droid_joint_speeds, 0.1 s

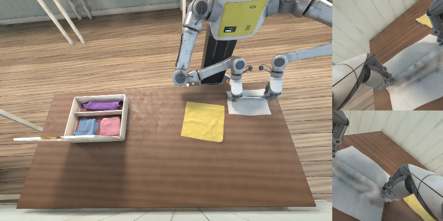R joints 43 28 -77 131 10 -108 93, 458 -13 38, -1 0 -100, 100 0 -1, 0, tips 17 40 136, 25 54 136, 6 55 136, -11 51 132. L joints 77 61 -124 141 7 -73 125, 460 184 38, -1 0 -100, -100 1 1, 0, tips 18 -45 135, 27 -49 134, 7 -55 136, -11 -52 132. Torso joints 713. Base. Camera 996 -382 999, -44 -7 -89, 2 100 -9

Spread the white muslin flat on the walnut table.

[-0.06, 0.00, -0.10, -0.10, -0.14, 0.12, 0.02, 1.00, 0.000, 0.000, 0.000, 0.000, 0.000, 0.000, 0.000, 0.000, 0.000, 0.000, 0.000, 0.000, -0.14, -0.07, 0.00, -0.11, -0.13, -0.02, 0.03, 1.00, 0.000, 0.000, 0.000, 0.000, 0.000, 0.000, 0.000, 0.000, 0.000, 0.000, 0.000, 0.000, 0.001, 0.000, 0.000, 0.00]
